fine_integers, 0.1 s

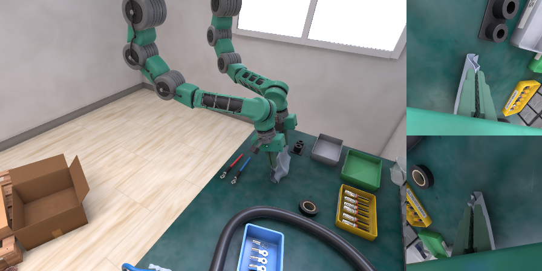R 540 -104 833, 37 6 -93, -91 -16 -37, 3. L 510 69 833, 37 6 -93, 91 16 38, 2. Base. Camera 767 -789 1439, -54 62 -57, 74 67 3
54048,-10388,83338,-21615,18268,-3568,268,50960,6911,83316,18424,21914,4257,239,0,0,0

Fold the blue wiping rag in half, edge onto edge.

51565,-10794,81172,-20454,17298,-4898,436,48483,6510,81145,17530,20867,5922,0,-15,-9,1
